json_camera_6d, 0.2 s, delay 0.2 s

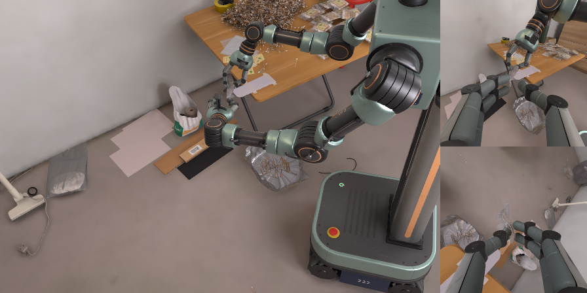R 39 -245 1819, -40 78 48, -92 -34 -20, 0, tips 0 -8 145, 12 7 145, -12 7 145. L 15 -164 1649, 14 -52 84, 99 3 -14, 13, tips 0 16 145, 12 -15 146, -12 -14 147. Camera 1853, -10 -66 -75
{"right": {"position": [0.039, -0.245, 1.819], "rotation": [-0.012, 0.518, -0.855, -0.918, -0.344, -0.195], "gripper": 0.000, "thumb": [0.000, -0.008, 0.145], "index": [0.012, 0.007, 0.145], "middle": [-0.012, 0.007, 0.145]}, "left": {"position": [0.015, -0.164, 1.649], "rotation": [-0.050, -0.854, -0.518, 0.989, 0.028, -0.142], "gripper": 0.013, "thumb": [0.000, 0.016, 0.145], "index": [0.012, -0.015, 0.146], "middle": [-0.012, -0.014, 0.147]}}

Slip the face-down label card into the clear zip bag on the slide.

{"right": {"position": [0.045, -0.266, 1.873], "rotation": [0.225, 0.663, -0.714, -0.796, -0.298, -0.527], "gripper": 0.000, "thumb": [0.000, -0.005, 0.143], "index": [0.012, 0.004, 0.144], "middle": [-0.012, 0.004, 0.144]}, "left": {"position": [0.015, -0.164, 1.649], "rotation": [-0.050, -0.854, -0.519, 0.989, 0.028, -0.142], "gripper": 0.013, "thumb": [0.000, 0.016, 0.145], "index": [0.012, -0.015, 0.146], "middle": [-0.012, -0.015, 0.146]}}
